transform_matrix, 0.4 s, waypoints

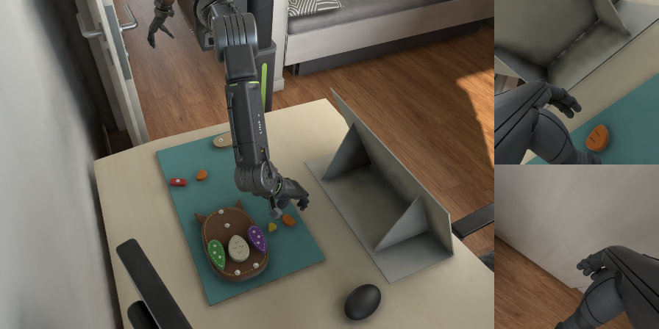R 160 -427 689, -28 2 -96, 96 -1 -28, 81, tips 13 -10 103, 18 89 104, 3 90 105, -11 90 102, -24 88 86. L 72 710 802, 0 0 -100, 99 13 0, 57, tips 12 -4 104, 20 -74 105, 5 -74 105, -8 -34 56, -18 -32 50. Base. Camera 371 1176 1571, -25 -63 -74, -93 36 0
right matrix: 0.011 0.960 -0.279 0.160 1.000 -0.006 0.021 -0.427 0.018 -0.279 -0.960 0.689; gripper: 0.081; thumb: 0.013 -0.010 0.103; index: 0.018 0.089 0.104; middle: 0.003 0.090 0.105; ring: -0.011 0.090 0.102; little: -0.024 0.088 0.086
left matrix: -0.129 0.992 0.001 0.072 0.992 0.129 -0.002 0.710 -0.002 0.001 -1.000 0.802; gripper: 0.057; thumb: 0.012 -0.004 0.104; index: 0.020 -0.074 0.105; middle: 0.005 -0.074 0.105; ring: -0.008 -0.034 0.056; little: -0.018 -0.032 0.050
base: 0.000 0.000 0.000

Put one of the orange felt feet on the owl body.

right matrix: 0.011 0.960 -0.279 0.161 1.000 -0.005 0.023 -0.427 0.020 -0.279 -0.960 0.688
left matrix: -0.187 0.982 0.001 0.072 0.982 0.187 -0.002 0.709 -0.003 0.000 -1.000 0.775; gripper: 0.034; thumb: 0.012 -0.017 0.104; index: 0.020 -0.061 0.105; middle: 0.005 -0.061 0.105
